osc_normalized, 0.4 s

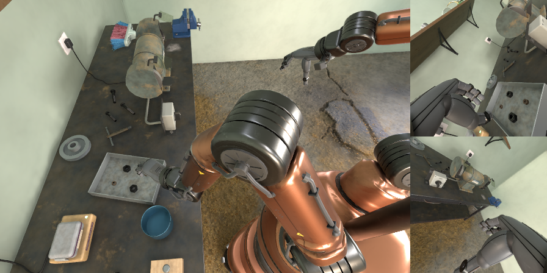R 418 -179 352, 0 0 -100, 100 0 0, 81, tips 13 -10 103, 18 89 104, 3 90 105, -11 90 102. L 464 378 186, 33 26 -91, -85 -32 -41, 24, tips 12 -21 104, 18 -58 105, 3 -58 105, -10 -58 102. Camera 124 388 814, 47 -32 -82, -58 -82 -1

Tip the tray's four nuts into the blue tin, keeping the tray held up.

[-0.001, -0.002, -0.002, 0.000, 0.000, 0.000, -1.00, 0.000, 0.000, 0.000, 0.000, 0.000, 0.000, 0.000, 0.000, 0.000, 0.000, 0.000, 0.000, 0.100, -0.050, -0.407, -0.022, -0.048, 0.385, 0.38, 0.000, 0.000, 0.000, 0.000, 0.000, 0.000, 0.000, 0.000, 0.000, 0.000, 0.000, 0.000]
